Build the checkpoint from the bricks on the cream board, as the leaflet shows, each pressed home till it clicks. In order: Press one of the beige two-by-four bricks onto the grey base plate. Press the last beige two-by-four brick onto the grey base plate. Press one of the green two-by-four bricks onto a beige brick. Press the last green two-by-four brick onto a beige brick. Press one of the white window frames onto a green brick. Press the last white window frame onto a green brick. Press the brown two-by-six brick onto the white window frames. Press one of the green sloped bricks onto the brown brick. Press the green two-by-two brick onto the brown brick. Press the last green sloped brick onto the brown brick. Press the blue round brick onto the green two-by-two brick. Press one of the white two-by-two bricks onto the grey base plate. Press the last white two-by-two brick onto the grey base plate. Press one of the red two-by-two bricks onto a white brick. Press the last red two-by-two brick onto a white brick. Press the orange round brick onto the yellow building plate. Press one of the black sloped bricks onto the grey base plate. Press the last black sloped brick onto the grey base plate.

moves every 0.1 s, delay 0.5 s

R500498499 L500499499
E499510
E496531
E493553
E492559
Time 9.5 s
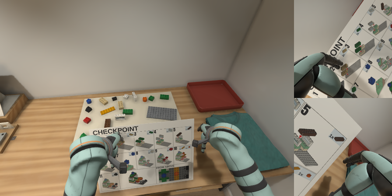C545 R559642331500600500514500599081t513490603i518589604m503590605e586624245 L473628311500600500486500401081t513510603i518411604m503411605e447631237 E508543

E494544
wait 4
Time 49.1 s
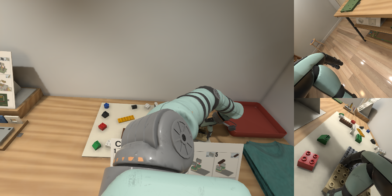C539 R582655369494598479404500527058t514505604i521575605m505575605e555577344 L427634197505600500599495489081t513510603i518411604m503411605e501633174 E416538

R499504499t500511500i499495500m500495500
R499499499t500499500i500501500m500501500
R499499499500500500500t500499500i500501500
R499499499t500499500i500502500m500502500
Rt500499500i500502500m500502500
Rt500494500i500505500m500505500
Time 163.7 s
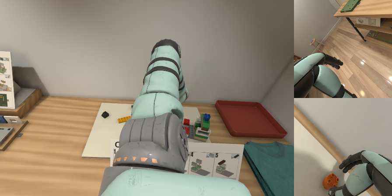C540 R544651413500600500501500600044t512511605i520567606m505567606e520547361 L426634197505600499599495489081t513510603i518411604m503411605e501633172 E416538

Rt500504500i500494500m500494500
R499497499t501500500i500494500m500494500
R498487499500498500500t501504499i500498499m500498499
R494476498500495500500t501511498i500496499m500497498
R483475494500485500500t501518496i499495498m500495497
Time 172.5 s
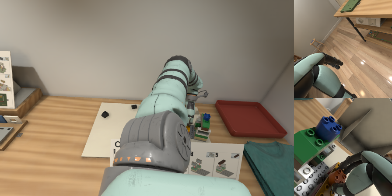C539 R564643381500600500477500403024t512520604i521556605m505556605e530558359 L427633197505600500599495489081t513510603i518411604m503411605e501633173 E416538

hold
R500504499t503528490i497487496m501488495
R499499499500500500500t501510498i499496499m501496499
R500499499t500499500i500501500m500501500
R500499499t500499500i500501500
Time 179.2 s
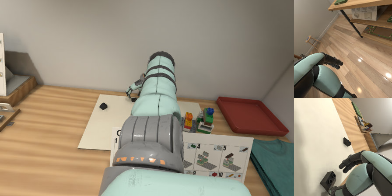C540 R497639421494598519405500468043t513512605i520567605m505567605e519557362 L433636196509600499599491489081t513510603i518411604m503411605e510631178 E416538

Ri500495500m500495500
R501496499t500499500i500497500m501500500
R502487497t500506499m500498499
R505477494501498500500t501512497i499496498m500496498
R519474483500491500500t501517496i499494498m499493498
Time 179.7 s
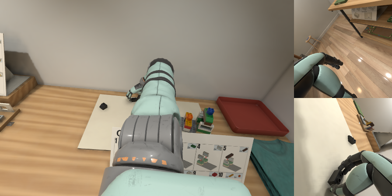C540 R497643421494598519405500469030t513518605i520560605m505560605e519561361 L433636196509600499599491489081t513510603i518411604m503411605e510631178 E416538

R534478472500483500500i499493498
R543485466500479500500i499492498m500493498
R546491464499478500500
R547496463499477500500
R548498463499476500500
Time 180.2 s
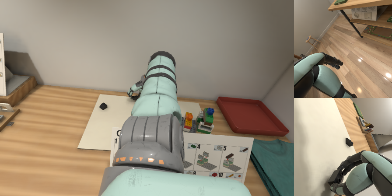C540 R501635418492598520407500463027t513519604i520559605m505559605e520551361 L433636196509600499599491489081t513510603i518411604m503411605e510631177 E416538

R547499462499477499500
R547500462499477499500
R547501462499476500500
R546503464499477500500
R541505468499480499500
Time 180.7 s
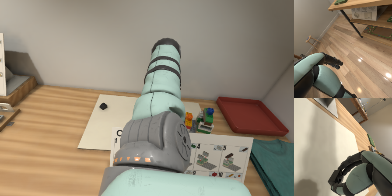C540 R525631399485598516430501428027t513520604i520559605m506559605e522544360 L433636196509600499599491489081t513510603i518411604m503411605e509631178 E416538

R533508473499484499500
R521512483499490499500
R509513492500495500500e505512501
R503508496500498500500e502509501
R500502498
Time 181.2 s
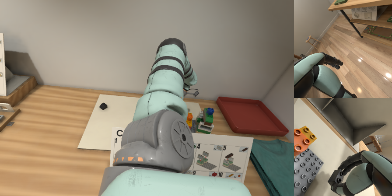C540 R549633380480598508465501406027t513520604i520559605m506559605e525544359 L433636196509600499599491489081t513510603i518411604m503411605e509631178 E416538

R500499499500500499500
hold
hold
R500501499
R501503500499501500500
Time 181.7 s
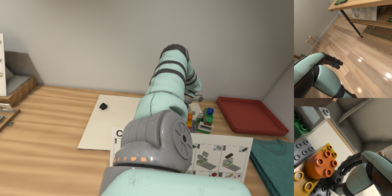C540 R555639376479598506474500403027t513520604i520559605m506559605e528548359 L433636196509600499599491489081t513510603i518411604m503411605e509631177 E416538

R501503500
R500502499
R499501499
hold
hold
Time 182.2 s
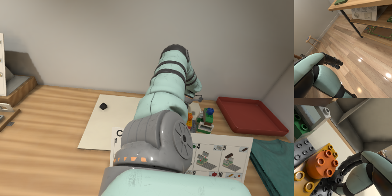C540 R555640376480598505474500404027t513520604i520559605m506559605e529549359 L433636196509600499599491489081t513510603i518411604m503411605e509631178 E416538

hold
R499498499
R498497499
hold
R499499499500499499500
R500500499
R500499499500500500500
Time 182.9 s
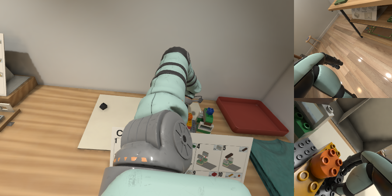C540 R555641376480598505473499404027t513520604i520559605m506559605e529549359 L433636196509600499599491489081t513510603i518411604m503411605e509631178 E416538

hold
R500499498
R500499499
hold
R500499499
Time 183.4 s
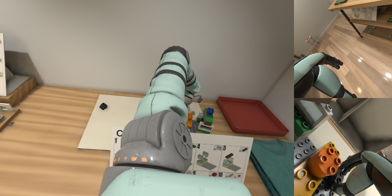C540 R555641376481598505474499403027t512520604i520559605m506559605e529549359 L433636196509600499599491489081t513510603i518411604m503411605e509631178 E416538

R500500499
hold
hold
R500503499t502519494i499491498m499491497
R500506499t504529489i499486496m499486495
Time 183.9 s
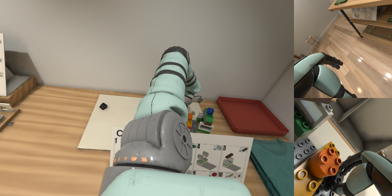C540 R555641376480598505474499403027t512519604i520559605m506559605e529549359 L433636196509600499599491489081t513510603i518411604m503411605e509631178 E416538

R500509499t505534485i498483495m499484493
R499510499
R499509499t505534486i498483495m500484494
hold
hold
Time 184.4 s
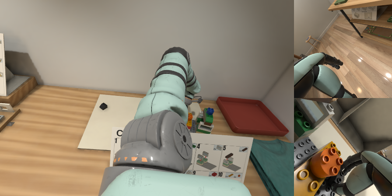C540 R555642376480598505474500403026t512520604i520558605m505559604e530550360 L433636196509600499599491489081t513510603i518411604m503411605e509631178 E416538

hold
R500504499500500500500t502519495i500491498m499492498
R500499499t500499500i500499500m500499500
R500499499i500501500m500501500
R500499499t500499500i499502500m500501500
R500498499t500499500i500502500m500502500
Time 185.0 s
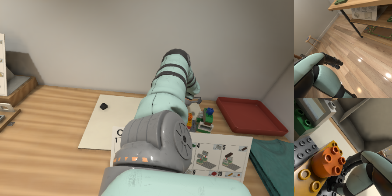C539 R555643377481598505474500403025t512520604i519557605m506558604e530551360 L433636197509600499599491489081t513510603i518411604m503411605e510632179 E416538

R500496499t500498500i500502500m500502500
R499488499t501493500i500506500m500507500
R495479501500502499500t501496500i500504500m500505500
R482474508500509498500t501495500i501505500m500505501
R468473517499515498500t500498500m500502501
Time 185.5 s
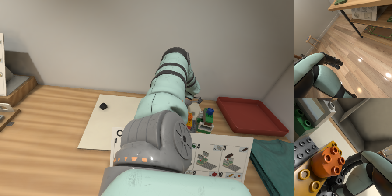C540 R555642376481598505474500403030t512517604i519560605m505560604e529550359 L433636196509600499599491489081t513510603i518411604m503411605e509631178 E416538

R457478523498520497500t500499500
R452484525498523496500
R451488527498523497500
R451490527497523497500
R451492527497524498500
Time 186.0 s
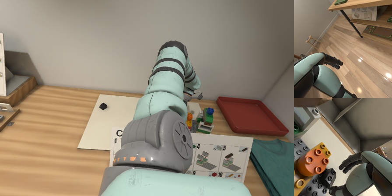C540 R550633379483598507465501406042t512512604i520566605m505567605e522542360 L433636196509600499599491489081t513510603i518411604m503411605e509631178 E416538

R451493528497524498500
R450495527497525498500
R450498525497525498500
R451501521496526499500
R452503517495527499500
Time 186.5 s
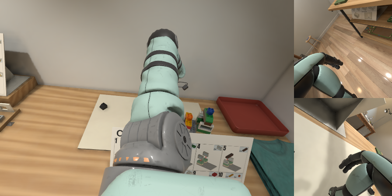C540 R524626394494600507429500429043t512511604i520567605m505567605e515537359 L433636196509600499599491489081t513510603i518411604m503411605e510631178 E416538

R453505510495528499500
R455505503495529500500
R456504496495530500500
R458504492495530500500
R460504491494530502500
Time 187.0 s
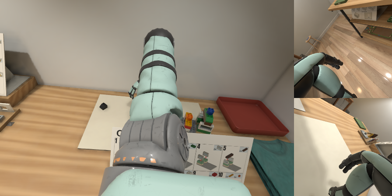C540 R497626407500600500405500470043t512511604i520567605m505567605e514539360 L433636196509600499599491489081t513510603i518411604m503411605e510631178 E416538

R461504490494530503500
R465504491495527502500
R471504492497522502500
R480506494498516502500
R487506495499510502500
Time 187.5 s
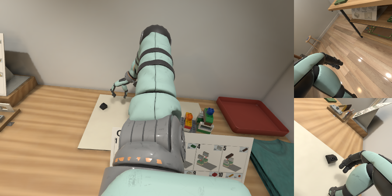C540 R472629407498599489403501524043t512511604i520567605m505567605e510534359 L433636196509600499599491489081t513510603i518411604m503411605e510631178 E416538

R494503497499505501500 L501499499
hold
hold
hold
R501505499
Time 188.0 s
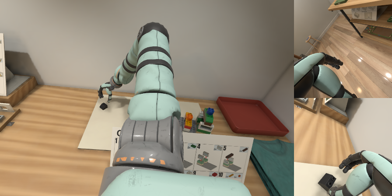C540 R457633403488598484421501562043t512511604i520567605m505567605e510535359 L433636196509600499599491489081t513510603i518411604m503411605e510631178 E416538

R502512499501500501500
R502515499
R502515499t500503500i500498500m500497500
R501511499t500505500i500495500m500495500
R501506499t500505500m500495500
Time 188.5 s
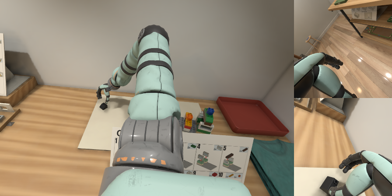C540 R455634403487598483423501564043t512511604i520567605m505567605e510537359 L433636196509600499599491489081t513510603i518411604m503411605e510631178 E416538

R501502499t500505500i500495500m500495500
Rt500504500i500496500m500495500
Rt500504500i500496500m500495500
R502496499t500504500i500496500m500495500
R504487498t500499500i500496500m500501500
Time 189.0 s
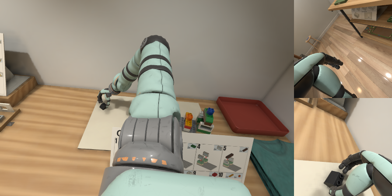C540 R456642402487598484423500564037t512514604i520564605m505564605e512544361 L433636196509600499599491489081t513510603i518411604m503411605e510631177 E416538

R508478497500502500500t500505499i500499500m500498499
R521478495499506500500t501511498i499497499m500495498
R533482494500510500500t502517496i499495498m500492497
R542486493500513500500t501515497
R552490493500516500500t501515497i499493499m499492498
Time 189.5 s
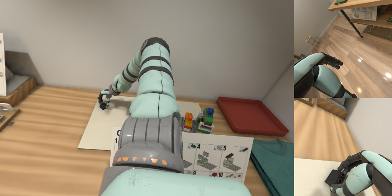C540 R456642403487598484423500564029t512517605i520559605m505559606e512542361 L433636196509600499599491489081t513510603i518411604m503411605e510631177 E416538

R559494493500519500500
R562496492500520499500
R562497492500519499500
R561498492499519500500
R561499492499519500500
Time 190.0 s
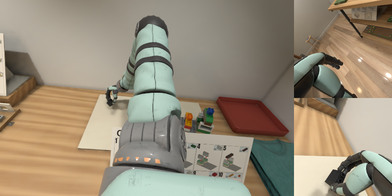C540 R472633401484598486435500576027t513519604i520559605m506558605e506526355 L433636196509600499599491489081t513510603i518411604m503411605e510631178 E416538

R561499492500519500500
R561500491500520500500
R560501492500520500500
R560501492500519499500
R560502492500519499500
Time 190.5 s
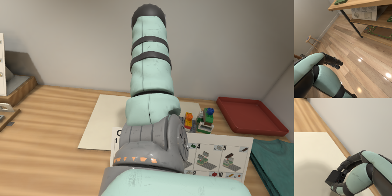C540 R505631397480598493467500594027t513519604i520559605m505558606e505524354 L433636196509600499599491489081t513510603i518411604m503411605e510631178 E416538

R556504492500518499500
R549506493500515499500
R538509495500512500500
R521512497500507500500
R508511498500503499500
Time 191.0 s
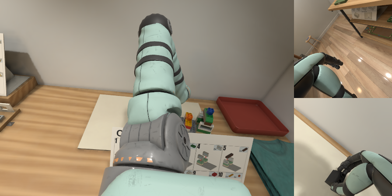C540 R539632394479598501503500600027t513519604i520559605m505558606e512531357 L433636196509600499599491489081t513510603i518411604m503411605e510631178 E416538

R502506499t500514496
hold
hold
hold
hold
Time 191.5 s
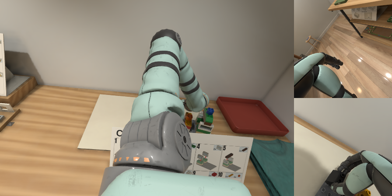C540 R559638391479598505525501597027t513519604i520559605m505558606e520539359 L433636196509600499599491489081t513510603i518411604m503411605e509631178 E416538

hold
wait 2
R499499500504499503500
R498500500507498505500
R499500499505498503500
R500501499
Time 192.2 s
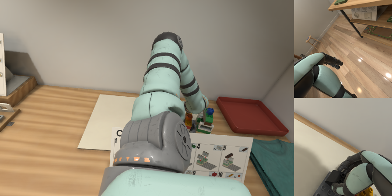C540 R559639391480598505525500597027t512519604i520559605m505558606e520540359 L433636196509600499599491489081t513510603i518411604m503411605e509631178 E416538

R499502499
R499502499
hold
hold
R500503500t501523493i499488497m500487495
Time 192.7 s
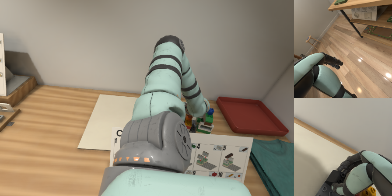C540 R558640392476596511523495597027t512519604i520559605m505559606e523542360 L433636196509600499599491489081t513510603i518411604m503411605e509631178 E416538

R499506500t502533487i498483494m500482492
R499508499t502533486
R499510499t503534486i498483494m500481492
Rm499482493
R499509500t504534485m499482492
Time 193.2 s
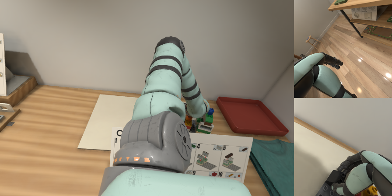C540 R559641392476596511523495597026t512520604i520558605m505558606e523543360 L433636196509600499599491489081t513510603i518411604m503411605e509631178 E416538

R499509500
hold
R499508500t503526491i497487497m499486495
R499503500500500500500t500509498i499495499m499495499
R499499500t499499500i501500500m499500500
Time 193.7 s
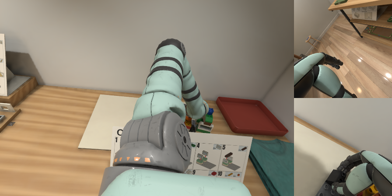C539 R559642393476596512523494597025t513521604i521558605m506558605e524544361 L433636197509600499599491489081t513510603i518411604m503411605e510632179 E416538

R499498500i501501500m500501500
Rt500499500i500502500m500502500
Rt500499500i500503500m500502500
R500495498t500495500i500505500m500505500
R500487499t500494500i499505500m500505500
R501477498500500499500t500497500i499502500m500502500
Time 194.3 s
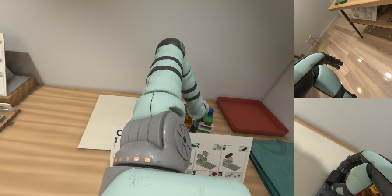C540 R558642392476596512523494597029t513518604i522559605m506559605e523543360 L433636196509600499599491489081t513510603i518411604m503411605e509631178 E416538

R506462494499501497500t500494500i499506500m500506500
R513450488497501494500t500490500i499511500m500511500
R519446483495501492500t500485500i500516500m500516500
R523445480495502490500t500486500i500513500m500514500
R524444480495502489500i500508500
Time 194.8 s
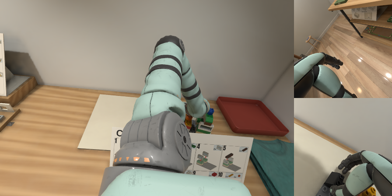C540 R558637392476596512523494597039t512513604i521565605m506565605e521540359 L433636196509600499599491489081t513510603i518411604m503411605e509631178 E416538

R522443482494501490500
R516446487495501493500
R509452492498501496500e487488493
R504463495
R501475498
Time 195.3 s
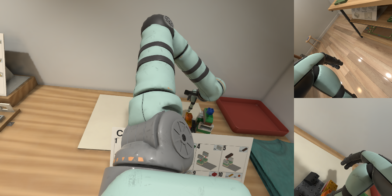C540 R569608383493600505525497597073t512496604i520582605m506582606e509527356 L433636196509600499599491489081t513510603i518411604m503411605e510631178 E416538

R501486499
hold
hold
hold
hold
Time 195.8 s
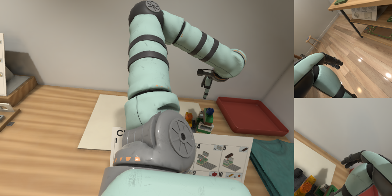C540 R574586379500600501526499596076t512495604i520583605m506583606e502522353 L433636196509600499599491489081t513510603i518411604m503411605e510631178 E416538

hold
hold
hold
hold
hold
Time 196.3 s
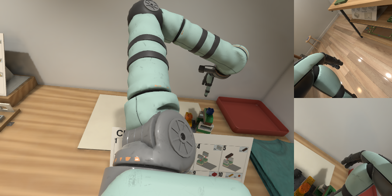C540 R574585379500600501526499596076t512495604i520583605m506583606e502522353 L433636196509600499599491489081t513510603i518411604m503411605e509631178 E416538

hold
hold
hold
hold
hold
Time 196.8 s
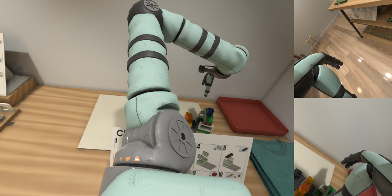C540 R574585379500600501526499596076t512495604i520583605m506583606e502522353 L433636196509600499599491489081t513510603i518411604m503411605e510631178 E416538

done
